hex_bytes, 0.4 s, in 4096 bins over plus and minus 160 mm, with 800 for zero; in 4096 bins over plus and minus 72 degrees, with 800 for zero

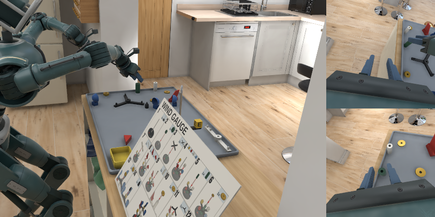R -106 538 1538, 45 74 50, 75 0 -67, 36. L -297 483 1631, 64 74 21, 32 0 -95, 36. Base. Camera 1450, 2 41 91, 100 -4 0

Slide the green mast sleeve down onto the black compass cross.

70E7FF918800800800ABB800800800800800800AC3800800800
